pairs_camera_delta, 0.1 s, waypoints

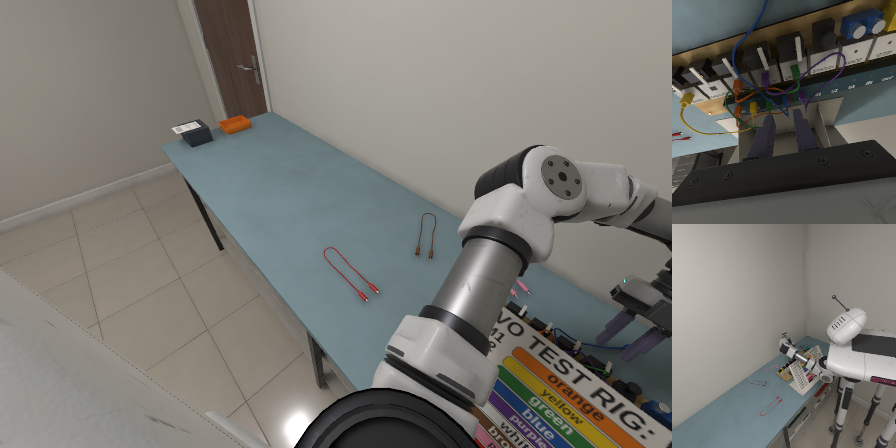R 507 220 475, -35 84 41, 65 54 -54, 26. Base. Camera 643, 0 -71 -71

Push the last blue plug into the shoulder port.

position x=+18 y=-19 z=+5 rotation rx=+7.5 ry=+7.4 rz=-5.8 grip=+1 | base forward=+0 left=+0 turn_left=-0.1
